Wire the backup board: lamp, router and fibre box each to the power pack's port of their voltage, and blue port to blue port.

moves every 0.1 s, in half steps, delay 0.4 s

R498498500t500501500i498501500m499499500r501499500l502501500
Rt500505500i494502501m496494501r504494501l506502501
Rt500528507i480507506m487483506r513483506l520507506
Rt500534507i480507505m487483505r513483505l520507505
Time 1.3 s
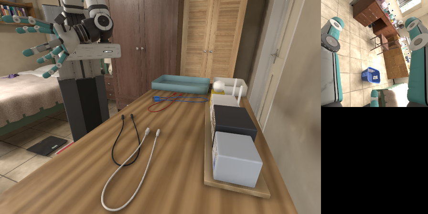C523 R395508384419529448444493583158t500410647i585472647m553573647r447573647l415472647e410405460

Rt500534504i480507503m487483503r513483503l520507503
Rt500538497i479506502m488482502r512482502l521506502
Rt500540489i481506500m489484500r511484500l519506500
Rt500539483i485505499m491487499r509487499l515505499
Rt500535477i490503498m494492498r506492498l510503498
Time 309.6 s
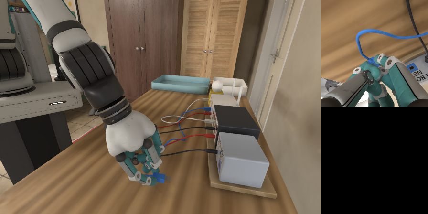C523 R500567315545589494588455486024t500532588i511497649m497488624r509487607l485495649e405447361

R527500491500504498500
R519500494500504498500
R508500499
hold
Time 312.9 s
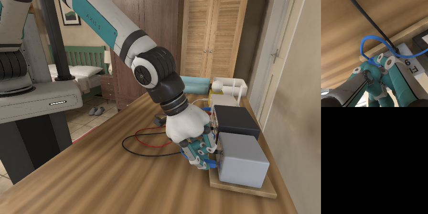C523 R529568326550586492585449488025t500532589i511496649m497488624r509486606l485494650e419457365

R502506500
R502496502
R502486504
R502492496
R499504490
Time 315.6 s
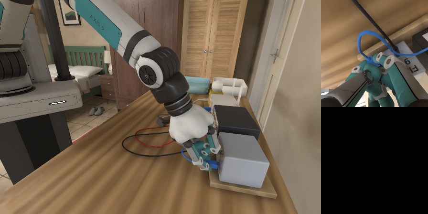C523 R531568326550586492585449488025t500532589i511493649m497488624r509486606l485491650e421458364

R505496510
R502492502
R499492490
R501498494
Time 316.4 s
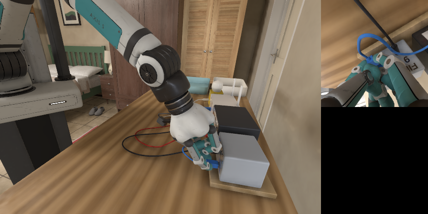C523 R531567326550586492585449488025t500532589i511493649m497488624r509487606l485491650e421458364

R499506494l512505494
R500502498
R502496502
R502494502
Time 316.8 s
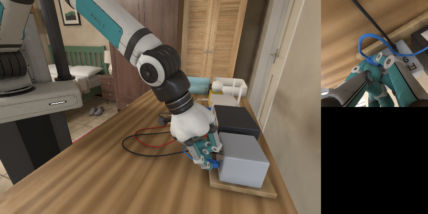C523 R532567326550586492585449488024t500532588i511493649m497488624r509487607l485491650e421458364

hold
hold
R502500500
R504502500
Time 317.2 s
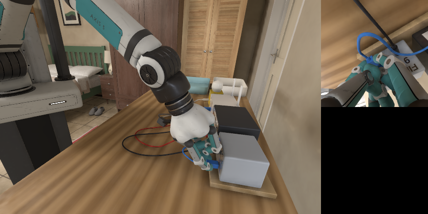C523 R532568326550586492585449488024t500532589i511494649m497488624r509487607l485491650e421458364

R504494502
R504486502
R504492496
R501502490
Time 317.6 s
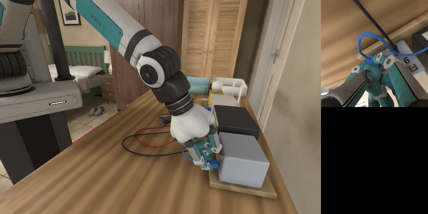C523 R532568326550586492585449488024t500532588i511494649m497488624r509487607l485491650e421458364

R502500498
R505496510
R502492502
R499492490
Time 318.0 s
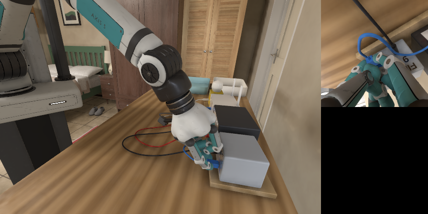C523 R532567326550586492585449488024t500532588i511493649m497488624r509487607l485490650e421458364

R501498494
R505504506
R502496504498500498500
R502488498
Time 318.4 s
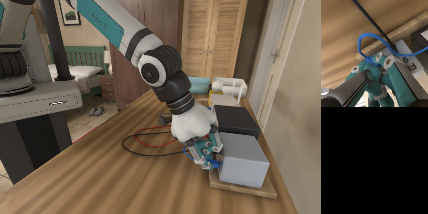C523 R532567326550586492585449488025t500532589i510493649m497488624r509486606l484491650e421458364

R501494494
R501504494
R502502496
R502496500
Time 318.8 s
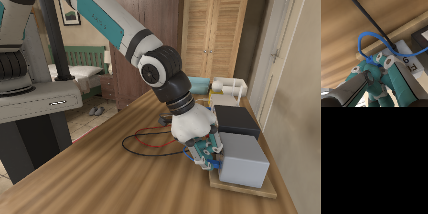C523 R532567326550586491585449488024t500532588i511494649m497488624r509487607l485491650e421458364

R502492502
hold
R502496500
hold
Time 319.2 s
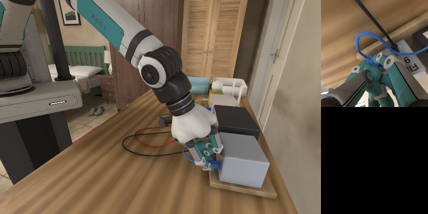C523 R532568326550586491585449488025t500532589i511493649m497488624r509486606l485491650e421459364

hold
R502502500
R502504500
R502494502
R502486502
R502492496
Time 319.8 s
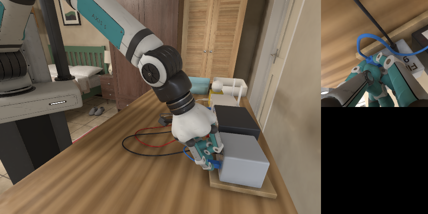C523 R532567326550586491585449488024t500532588i510493649m497488624r509487607l485491650e421458364

R499500490
R500500498
R503496510
R501496508
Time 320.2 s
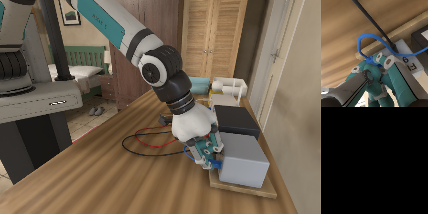C523 R533567326550586491585449489025t500532589i510494649m497488624r509486606l484491650e421458365

R496496498
R494496497
R496496496i487503493
Rl513503494
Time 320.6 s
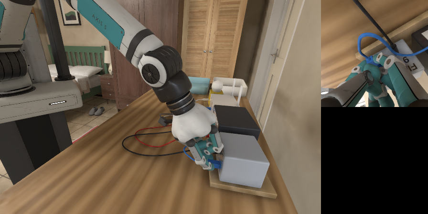C523 R532567326550586491585449488024t500532588i511494649m497488624r509487607l485491650e421458365

hold
Ri505498500l494501499
Ri508497501l490503500
Ri508497501l489504500
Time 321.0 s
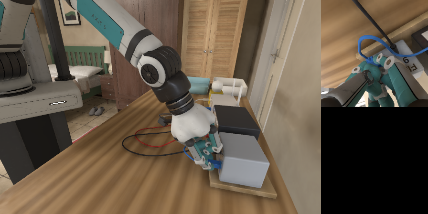C523 R532567326550586491585449489025t500532589i510495649m497488624r509487606l484492650e421458365

Ri508498500l493500499
Ri503500498l503499497
Ri501501498
Rl505499498
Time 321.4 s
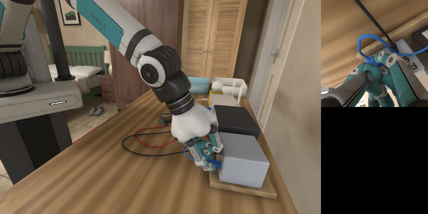C523 R532567326551586491585449489024t500532588i515493649m497488624r509487607l478495649e421458364

Ri500501499
hold
Rl501500500
hold
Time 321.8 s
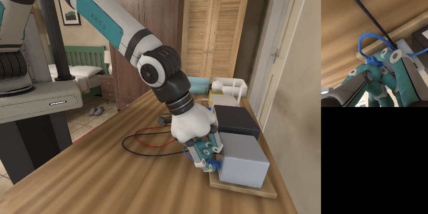C523 R532567326551586491585449489024t500532589i519493648m497488624r509487606l478494647e421458364

hold
R498492500
R498488500
R496482500
R494476501
R492464497
R489454491
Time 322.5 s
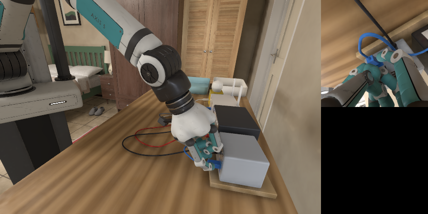C523 R532567326551586491585449489024t500532588i519494647m497488624r509487607l481494646e421458365

R478442480
R465434469
R454432461
R449438457
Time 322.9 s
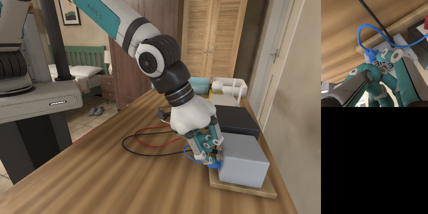C523 R531561325551586491585449489025t500532589i519494647m497488624r509486606l481494646e419456365

R451448459
R458454464
R465460471
R469464475
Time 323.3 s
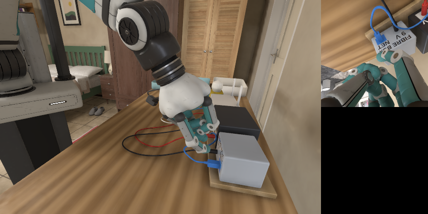C523 R524548318551586491585448489024t500532588i519494647m497488624r509487607l481494646e411450365

R476470480
R480474486
R489484493
hold
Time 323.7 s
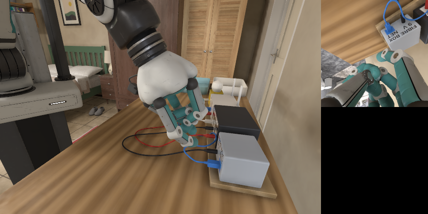C523 R516539311551586491585449489025t500532589i519494647m497488624r509486606l481494646e404445365

hold
hold
hold
hold
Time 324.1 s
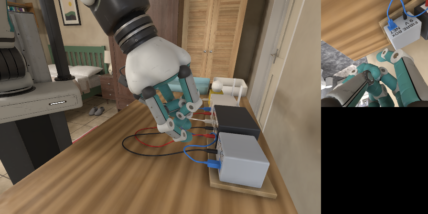C523 R513535308551586491585449489024t500532588i519494647m497488624r509487607l481494646e401443365

R496498500
hold
hold
hold
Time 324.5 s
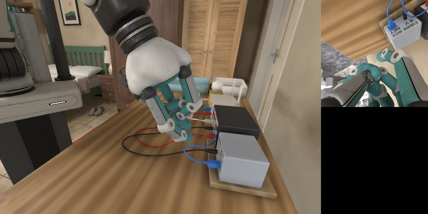C523 R513535308551586491585449489025t500532589i519494647m497488624r509487606l481494646e401443365

hold
hold
hold
hold
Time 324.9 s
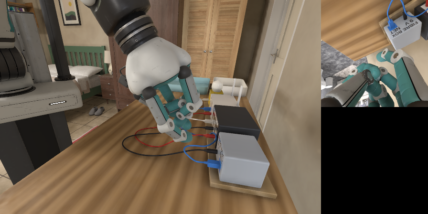C523 R513535308551586491585449489025t500532589i519494647m497488624r509486606l481494646e401443365

done
